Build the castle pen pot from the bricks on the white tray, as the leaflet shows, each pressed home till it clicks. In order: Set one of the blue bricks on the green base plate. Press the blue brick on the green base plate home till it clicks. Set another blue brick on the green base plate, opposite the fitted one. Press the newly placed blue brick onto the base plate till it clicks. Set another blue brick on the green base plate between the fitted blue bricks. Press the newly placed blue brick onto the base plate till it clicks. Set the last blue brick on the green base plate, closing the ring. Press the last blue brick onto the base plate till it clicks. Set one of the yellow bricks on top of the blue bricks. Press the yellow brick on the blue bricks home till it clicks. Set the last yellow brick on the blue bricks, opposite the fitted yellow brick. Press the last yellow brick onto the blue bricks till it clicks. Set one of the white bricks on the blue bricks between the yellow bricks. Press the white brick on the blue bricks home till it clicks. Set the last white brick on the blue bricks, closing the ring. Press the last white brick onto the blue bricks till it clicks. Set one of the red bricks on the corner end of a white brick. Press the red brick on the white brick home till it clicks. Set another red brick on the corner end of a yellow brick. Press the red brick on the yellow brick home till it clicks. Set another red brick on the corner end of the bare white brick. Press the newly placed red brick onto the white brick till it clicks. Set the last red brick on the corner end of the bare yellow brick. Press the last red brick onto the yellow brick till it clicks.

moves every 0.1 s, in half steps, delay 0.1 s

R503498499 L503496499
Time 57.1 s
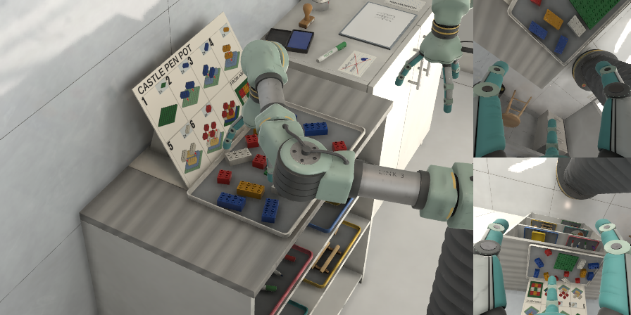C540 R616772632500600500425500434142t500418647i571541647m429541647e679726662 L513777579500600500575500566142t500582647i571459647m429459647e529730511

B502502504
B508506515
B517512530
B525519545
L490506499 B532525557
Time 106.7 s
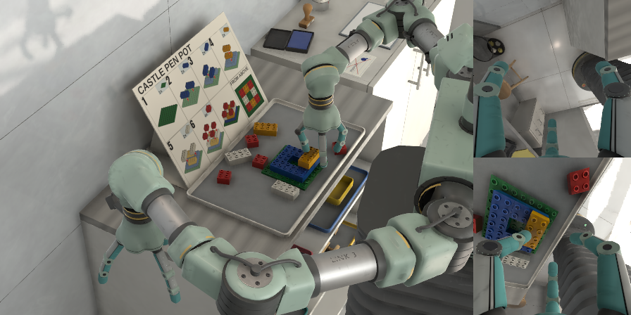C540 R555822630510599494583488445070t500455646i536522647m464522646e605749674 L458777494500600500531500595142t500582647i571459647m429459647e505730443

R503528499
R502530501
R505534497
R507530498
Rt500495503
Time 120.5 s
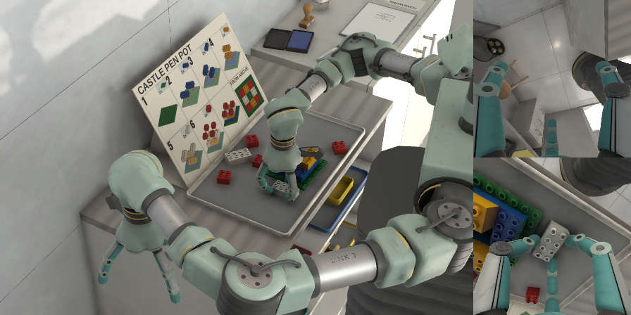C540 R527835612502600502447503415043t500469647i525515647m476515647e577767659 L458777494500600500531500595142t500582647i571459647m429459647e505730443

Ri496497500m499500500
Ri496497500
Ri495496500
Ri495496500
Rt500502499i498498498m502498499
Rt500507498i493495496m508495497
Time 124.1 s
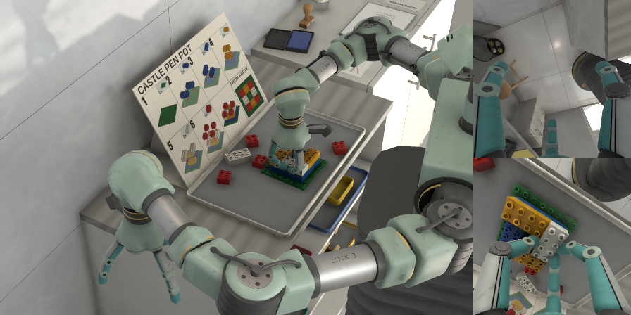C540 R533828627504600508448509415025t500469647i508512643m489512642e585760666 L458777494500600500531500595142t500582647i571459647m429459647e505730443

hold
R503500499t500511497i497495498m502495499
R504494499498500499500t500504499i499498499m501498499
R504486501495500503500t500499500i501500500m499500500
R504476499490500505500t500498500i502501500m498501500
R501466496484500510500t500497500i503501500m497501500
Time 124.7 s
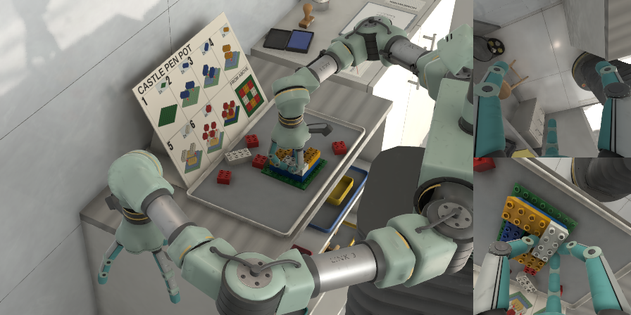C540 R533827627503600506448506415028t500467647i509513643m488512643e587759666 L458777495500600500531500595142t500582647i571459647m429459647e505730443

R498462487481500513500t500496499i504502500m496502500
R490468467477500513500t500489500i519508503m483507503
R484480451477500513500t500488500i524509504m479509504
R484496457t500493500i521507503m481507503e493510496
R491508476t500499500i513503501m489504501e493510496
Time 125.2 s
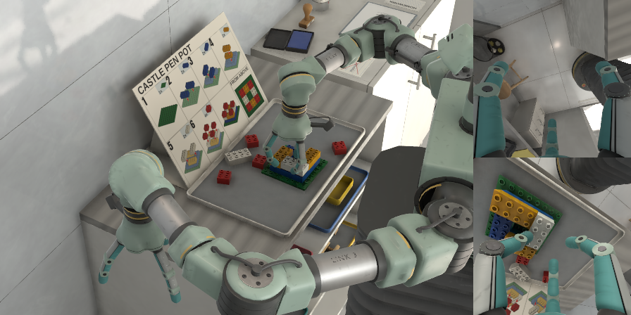C540 R531822619494599490448489415067t500455647i533522647m466521646e591761668 L458777494500600500531500595142t500582647i571459647m429459647e505730443

R499520491497500501500m494501500e497510497
R503528499
R503538499
R503542499
R503540499t500501501i501500500
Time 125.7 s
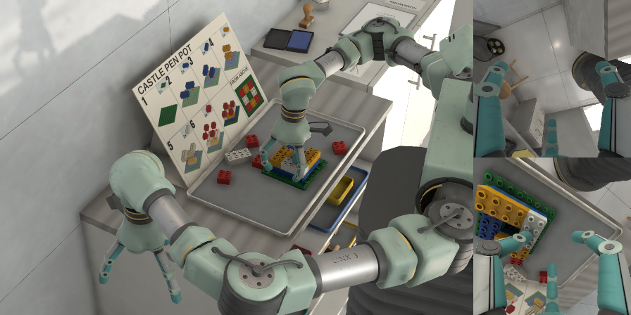C540 R530824619494600492447490416071t500456645i537522646m463521646e589761667 L458777494500600500531500595142t500582647i571459647m429459647e505730444

hold
Rt500501502
hold
Rt500500503
R501532496
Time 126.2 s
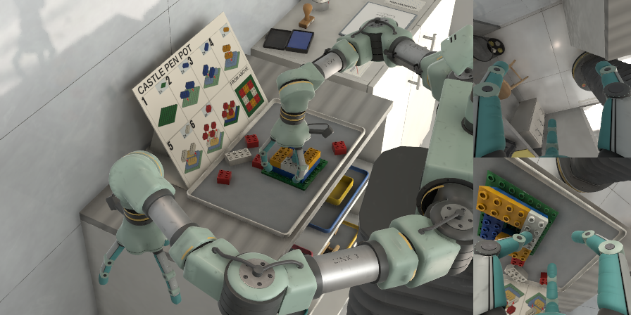C540 R530824619495600495447493416071t500456645i538522646m463521646e588761666 L458777494500600500531500595142t500582647i571459647m429459647e505730444

R500516494t500500504
R499500491
R499488491
R495478496491494503500t500505500i496498500m503498500
R481476513492482504500t500509498m504498500
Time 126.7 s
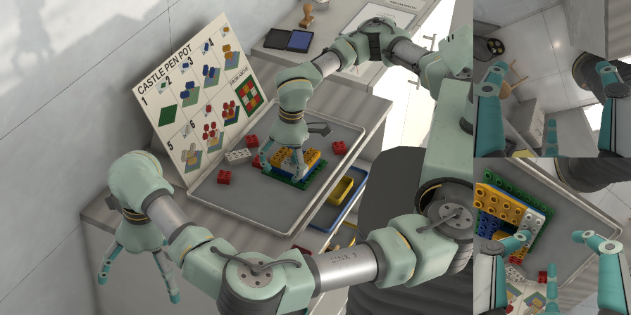C540 R529823618495600491448490415070t500456648i537521646m463521646e588761667 L457778495500600500531500595142t500582647i571459647m429459647e505730444

R462476532497464501500t500508498i496498500
R433486558502438501500t500507499i496498500m504498500
R406494577506416500500i496498500m504498500
R388506592506402500500i496498500m504498500
R386518593508400501500t500502500m502499500
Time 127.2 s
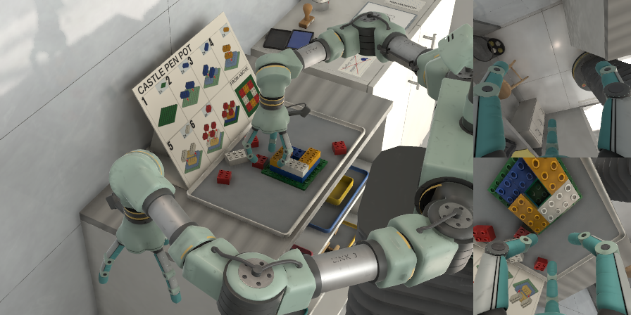C540 R514820630499600491491491401055t500466646i531518646m469518646e579755664 L458777494500600500531500595142t500582647i571459647m429459647e505730443

R405532581508414501500t500506499i493496499m506496499
R430538561508432502500t500501500i498499500m502499500
R461530536505458504500t500498500i501500500m500500501
Rm498501501
Ri502501500
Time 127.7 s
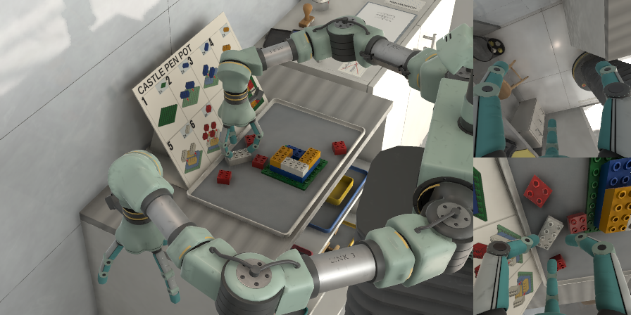C540 R499827643502600495537495407051t500466646i529517646m471517647e568754656 L458777494500600500531500595142t500582647i571459647m429459647e505730443

R503498499500500500500
hold
R503498499
R502500501
R502516501
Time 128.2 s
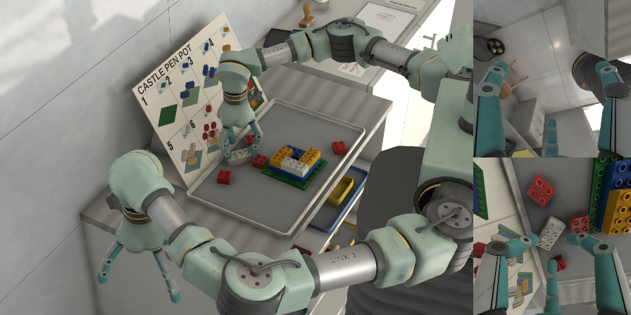C540 R499827643502600495536494407052t500466646i530517646m471517647e567754656 L458777494500600500531500595142t500582647i571459647m429459647e505730443

R503532499
R503540499
R503536499t500503500i497498500m504498500
Rt500504500i496498500m505497500
R503508499t500504500
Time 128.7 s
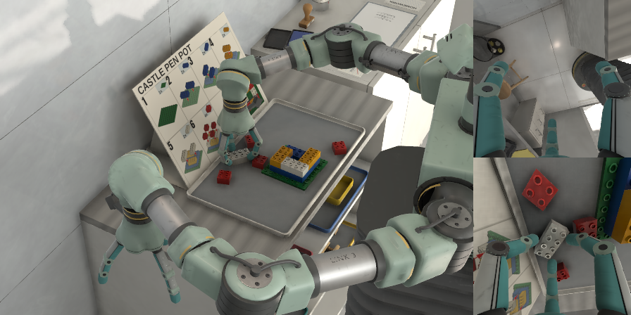C540 R499834643502600495536494407047t500468646i528516646m473516647e567758655 L458777494500600500531500595142t500582647i571459647m429459647e505730443

Rt500504501i496498501m505497500
Rt500499500i496498500m500500499
Ri496497500
Ri495496500m499500500
Ri495497500
R503498499t500503499i497498498m502498499
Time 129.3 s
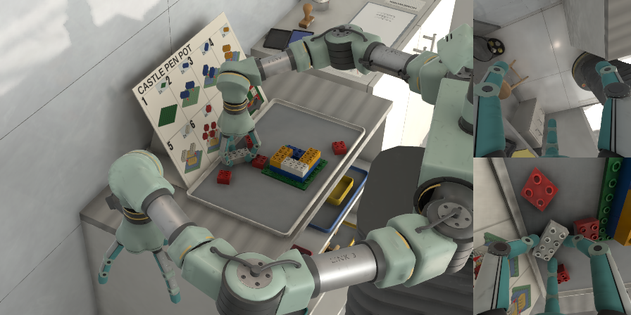C540 R499835643502600495536494407043t500468646i522513647m474515647e567759655 L458777494500600500531500595142t500582647i571459647m429459647e505730443

Rt500508498i493496496m509495497
Rt500513496i489492494m514492494
Rt500513496i489492495m512492495
R503494499t500514496i491490496m507492497
R502482501t500515495i495490497m502493499
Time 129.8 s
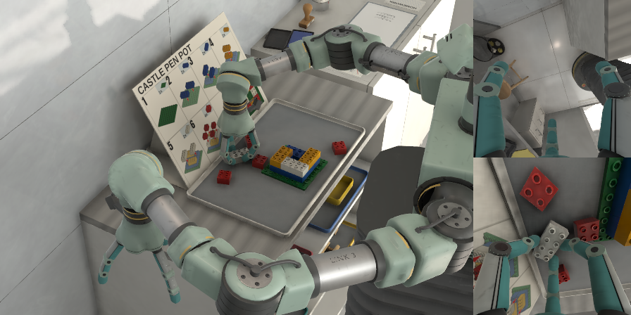C540 R499835643502600495536494407031t500470646i515512644m484513643e567759655 L458777494500600500531500595142t500582647i571459647m429459647e505730443

R504466499500498500500t500513496i492492496m506493497
R514456502502482501500i492492495m507493496
R527456502502462501500
R545458504501436503500i495491496m504494498
R559462505501416503500i499491498m501493499
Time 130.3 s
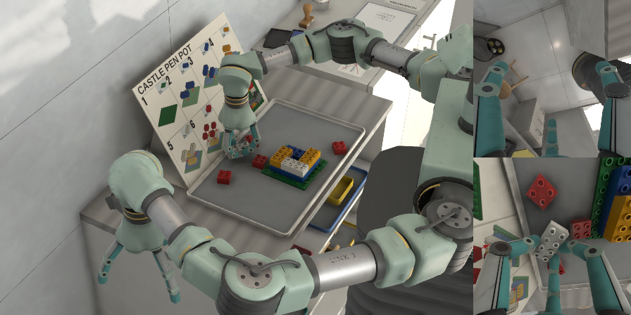C540 R503827643502600496553496415026t500470647i510512643m488512643e570753658 L458777494500600500531500595142t500582647i571459647m429459647e505730443

R567464507503402503500
R569466508503396503500
R569468508501396503500
R570472506501396503500t500514495i500490498m500492498
R570480506501396504500
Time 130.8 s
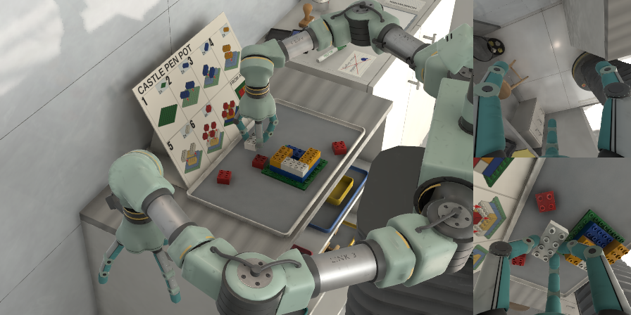C540 R517820645501600500597499475027t500469647i511512643m487512643e582746666 L458777494500600500531500595142t500582647i571459647m429459647e505730443

R572490506499396504500
R571498508499396504500t500513496i496492497m503494498
R569502508499396504500
R569504508497396503500
R567504507497398503500
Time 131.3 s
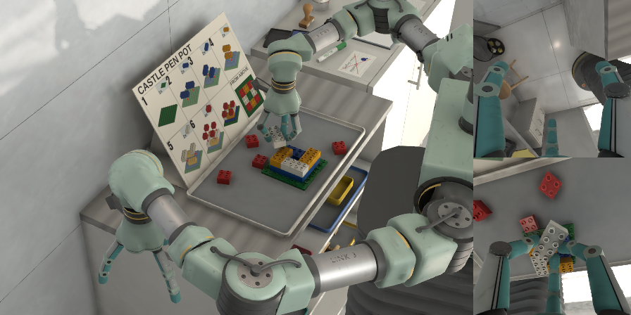C540 R532820647498600499586502551026t500469647i510512643m488512643e597743672 L458777495500600500531500595142t500582647i571459647m429459647e505730443

R557506506497414503500
R545506504497432501500
R527504502497460501500
R513500500500480500500
hold
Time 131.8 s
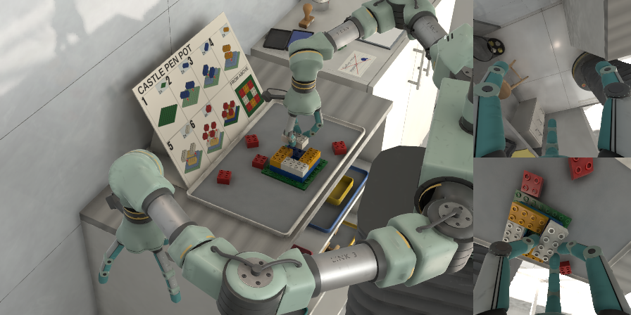C540 R540821648498600496555505584026t500469647i510512643m488512643e605742674 L458777495500600500531500595142t500582647i571459647m429459647e505730443

hold
hold
R503504499495502503500
R504510501492502504500
R506520502
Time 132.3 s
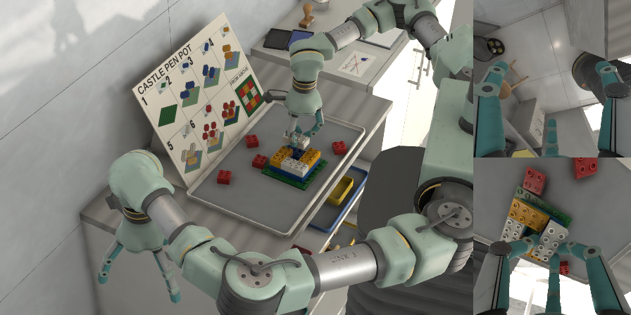C540 R540822647497600494554506584026t500469647i510512643m488512643e606743674 L458777494500600500531500595142t500582647i571459647m429459647e505730443

R504524499497500503500
R504522495
R503518490
R502512492
R502512494
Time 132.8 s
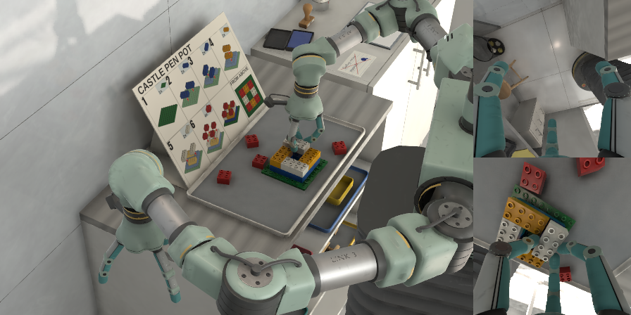C540 R541827647496600493554508584026t500469647i510512643m488512643e606745674 L458777495500600500531500595142t500582647i571459647m429459647e505730443

R501510498
R503510499e484498497
R503508499e486496498
Re490500497
hold
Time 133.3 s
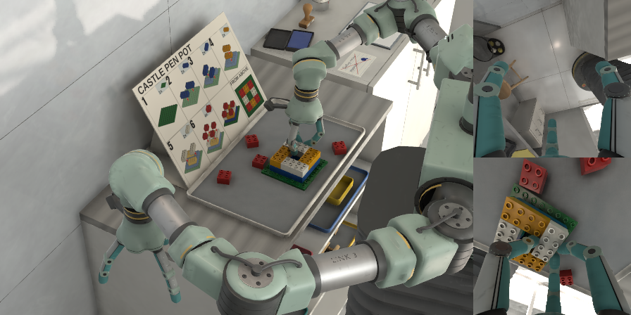C540 R541829647495600493554509584025t500469647i509512642m489512643e605745674 L458777494500600500531500595142t500582647i571459647m429459647e505731444

hold
hold
hold
R502500501i497495498m502495498
R502494501501500498500t500507497i504499500m495499500
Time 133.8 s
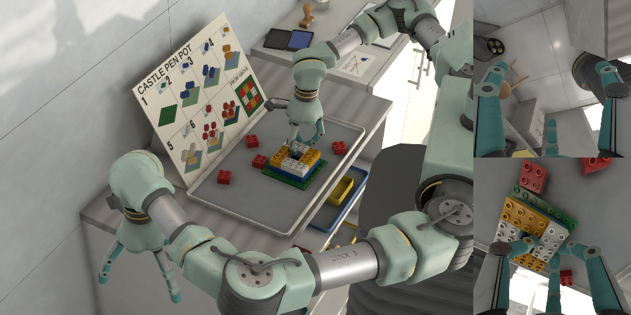C540 R541829647495600493554509584025t500470647i509512642m489512642e606745674 L458777494500600500531500595142t500582647i571459647m429459647e505730443

R502486501506500496500t500495499i517506503m483506503
R502476501508500494500t500488500i527509504m476511504
R503466503515500492500t500486500i526511503m476510503
R507462511518500489500i516506501m486505501
R514468528523500487500t500497500i507502500
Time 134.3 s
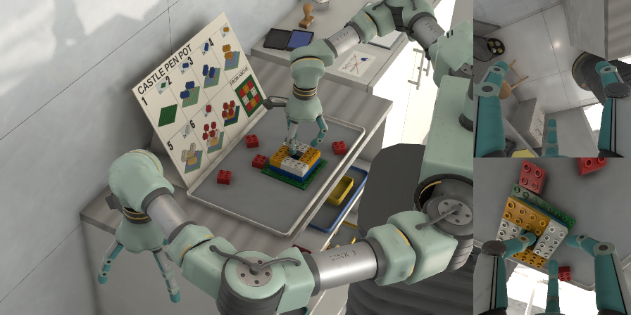C540 R541824648500600500554500584070t500456646i536522646m463522646e603742673 L458777495500600500531500595142t500582647i571459647m429459647e505730443

R519478546521500486500i502500500
R518494542516500490500
R511508525508500494500
R504520506
R503526499
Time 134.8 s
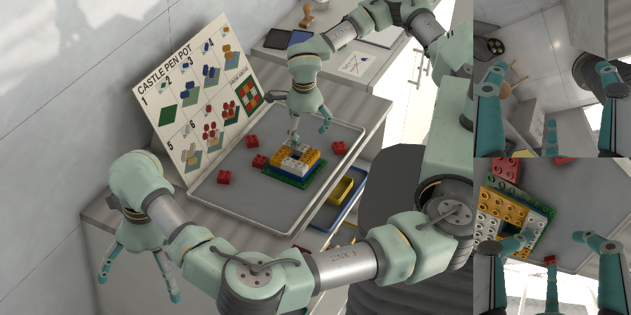C540 R544823655506599510554488584072t500456646i538522646m462522646e602740673 L458777495500600500531500595142t500582647i571459647m429459647e505730443

R501528496
R504536499t500497501
Rt500495502
Rt500492503
R509526505t500490504
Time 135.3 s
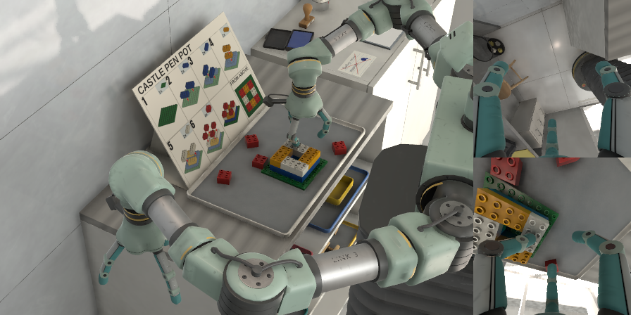C540 R543825654504600509554491584068t500463644i538522646m462522646e602742673 L458777494500600500531500595142t500582647i571459647m429459647e505730444

Rt500488504
Rt500487504
R509524505t500486504
R510508507t500485504
R511492510t500483504
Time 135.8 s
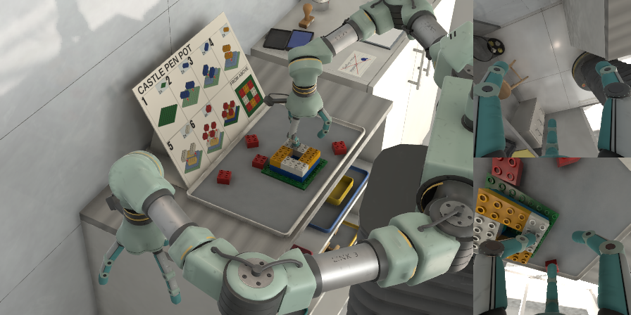C540 R543825654504600508554492584069t500462645i538522646m462522646e602742673 L458777494500600500531500595142t500582647i571459647m429459647e505730444

R510480509t500484504
R504470506t500498502i497498500m503498500
R482470503503500499500t500509499i490494500m510494500
R455474504499500502500t500505498
R419486510494500504500t500507498i491495500m509495500
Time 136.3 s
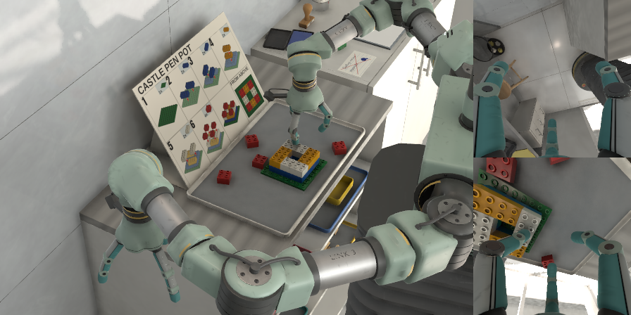C540 R543821656506599509554489584063t500457648i533519646m467519646e601739673 L458777495500600500531500595142t500582647i571459647m429459647e505730443

R390496515492500506500t500508499i496498500m504498500
R372512520489500507500t500504499i499500500m501500500
R370526519489498507500t500505499i494497499m506497499
R390538515491498508500t500503500i499499500m502499500
R417540511494498506500t500504500
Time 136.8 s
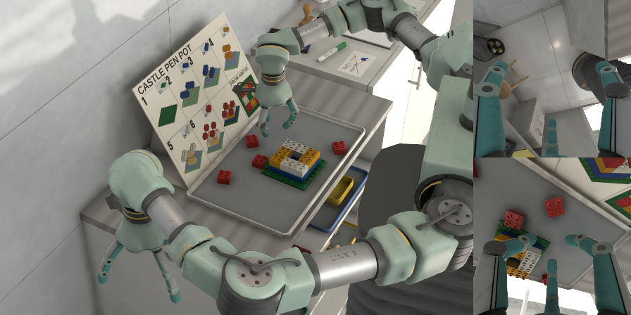C540 R518823660503600502554497584047t500464646i525515646m475515646e582743666 L458777495500600500531500595142t500582647i571459647m429459647e505730443

R454528506496500505500t500504501
Rt500501500i498499500m501499500
Rt500505499i492495498m507496498
Rt500502500i498499500m502499500
Ri503501501m497501501
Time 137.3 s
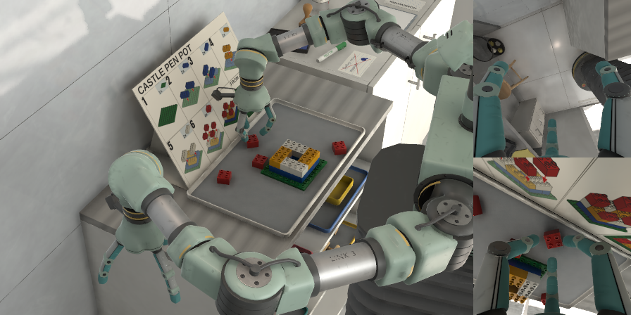C540 R509828661500600500553500585037t500471646i521512645m479512645e577746663 L458777494500600500531500595142t500582647i571459647m429459647e505730443

R501500498i505503501
R501516498
R501532498m499501500
R503540499
R503534499t500504500i497498500m504498500
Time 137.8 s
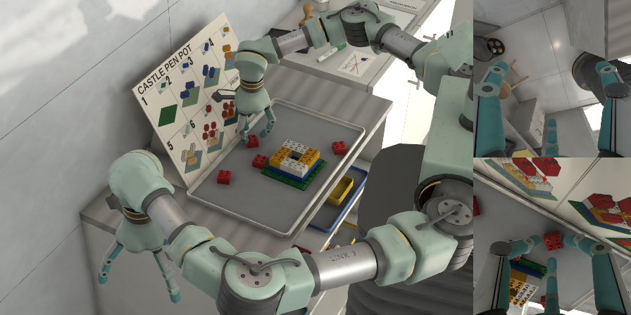C540 R509832661500600500553500585044t500470647i526515646m474515647e576749662 L458777494500600500531500595142t500582647i571459647m429459647e505730443

R503520499t500505500i496498500
Rt500505500i496498500m504498500
Rt500505500i496498500m505497500
Rt500501500i499500500m501499500
Rt500505498i494496498m507496497
Rt500509496i488493495m512493494
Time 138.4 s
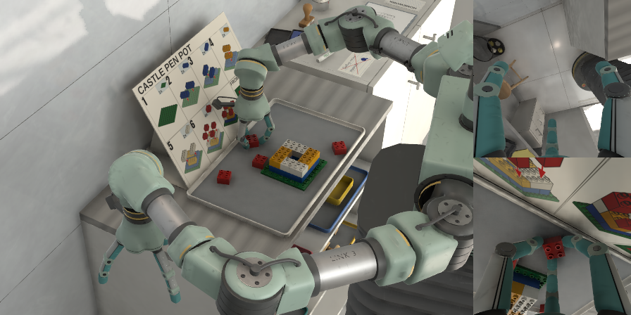C540 R509835661500600500553500585035t500475647i523513647m478513647e576751662 L458777494500600500531500595142t500582647i571459647m429459647e505730443

Rt500511496i487492494m513492494
R501494498t500510496
R501484498
R505468497500498500500
R520448492500486500500
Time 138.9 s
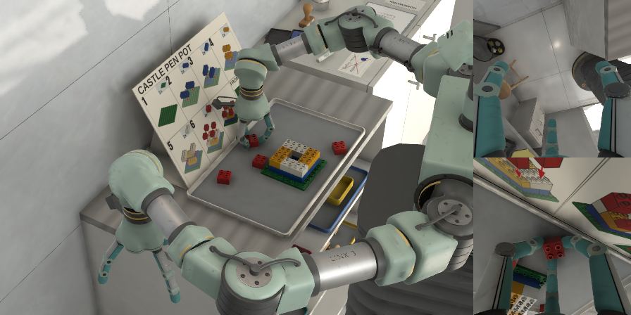C540 R509833661500600500553500585033t500476646i521513646m479512646e576750662 L458777494500600500531500595142t500582647i571459647m429459647e505730443

R540434481500470500500
R563426468500446500500
R584432456500430500500
R598454450498418499500t500511496i487491494m513492494
R599478448498418499500t500512495m514492493
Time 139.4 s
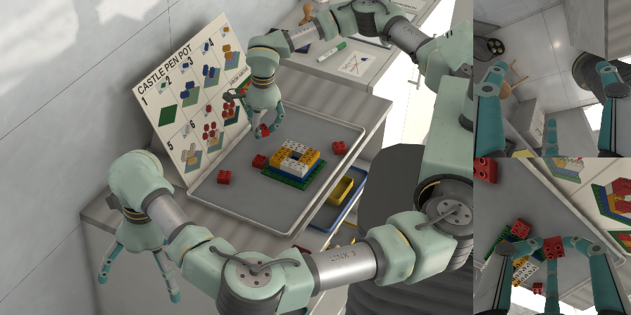C540 R520821655499600500523500597033t500476646i521513646m479512646e588740669 L458777494500600500531500595142t500582647i571459647m429459647e505730443

R586498454498428499500i487491493
R564506464498444499500
R538506479498468499500
hold
hold
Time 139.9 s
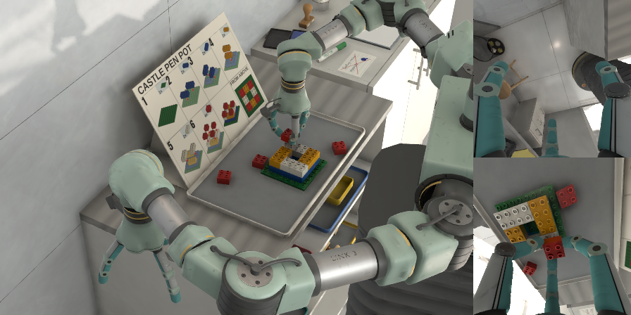C540 R535820647499600499479501598033t500476646i522513646m480512646e597739672 L458777495500600500531500595142t500582647i571459647m429459647e505730443

hold
R501502498499498497500
R501508498499496497500
R501510496
R501510498500498500500
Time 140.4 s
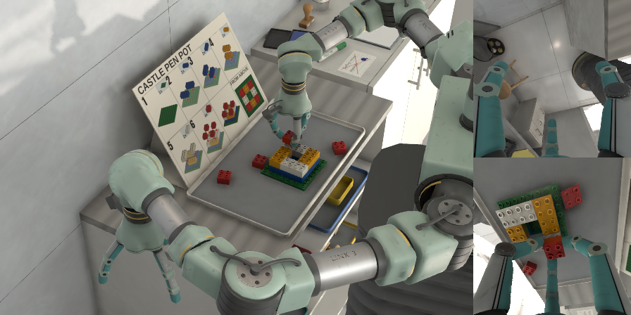C540 R535822647501600498477502597033t500476646i522513646m480512646e597740672 L458777495500600500531500595142t500582647i571459647m429459647e505730443

R501508498
R501506498
R503506499
R503506499i487490494m512492494
R503506499
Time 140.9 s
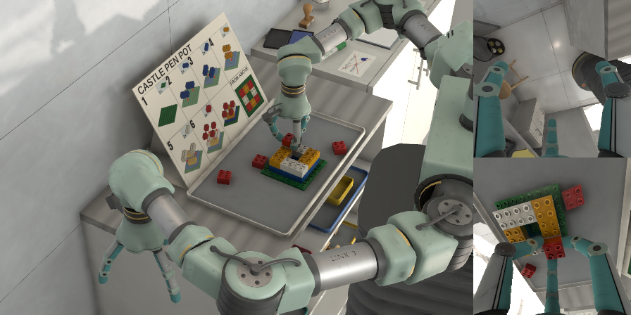C540 R534823647500600499477501597032t500476646i522512646m480512646e596740672 L458777494500600500531500595142t500582647i571459647m429459647e505730443

hold
hold
R503500499t500506498i493495498m506496498
R503494499t500501500i499500500m501500500
R503484499504500501500t500499500i501501500m499501500
R503476499506500502500t500497500i502501500m498501500
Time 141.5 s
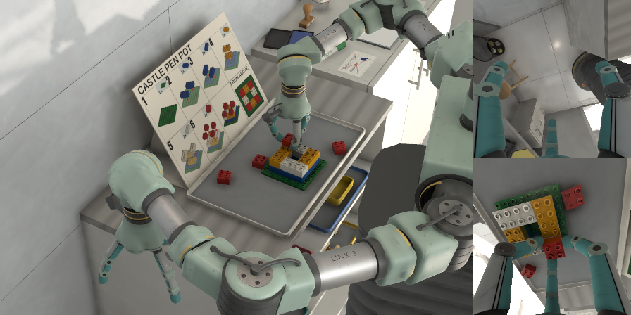C540 R534823647501600499477501597036t500474647i523514646m479513646e596740672 L458777495500600500531500595142t500582647i571459647m429459647e505730443

R500466506511500504500t500497500i503501500m497501500
R498462518513500504500t500492500i507504500m493504500
R489470547518500504500t500484499i514508500m486508500
R484480568516500503500t500486499m487507500
R485496560512500502500t500491500
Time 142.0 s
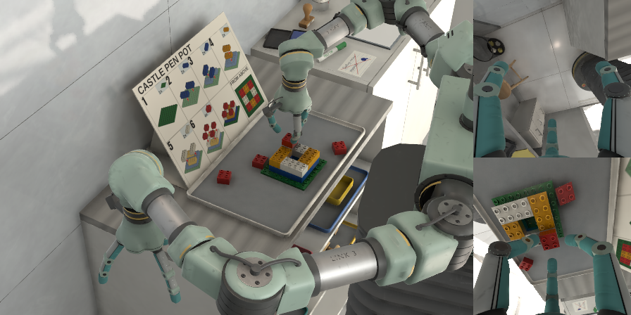C540 R533817653498600509477491597064t500459646i535520646m466520646e597736672 L458777494500600500531500595142t500582647i571459647m429459647e505730443

R493508534
R499518508
R503524499
R503524499
R502530501
